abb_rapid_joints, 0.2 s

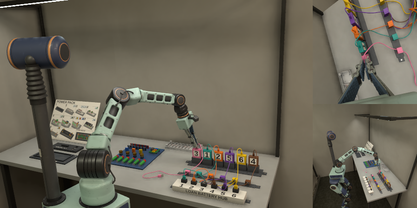R joints -32 58 -55 68 -140 -56 -116, 722 -3 976, 28 -19 -94, -95 -17 -24, 5. Torso joints 361. Base. Camera -632 -895 1644, 73 63 -26, 64 -77 -6
MoveAbsJ [-32.2,58.5,-55.2,68.3,-139.5,-56.2,-116.1], vmax, fine, tool0;
g_MoveTo 4.6;
Set_torso [361.3];
Set_base [0.0,0.0,0.0];

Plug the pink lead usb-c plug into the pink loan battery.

MoveAbsJ [-31.6,58.9,-55.2,67.5,-139.6,-56.5,-116.1], vmax, fine, tool0;
g_MoveTo 0.0;
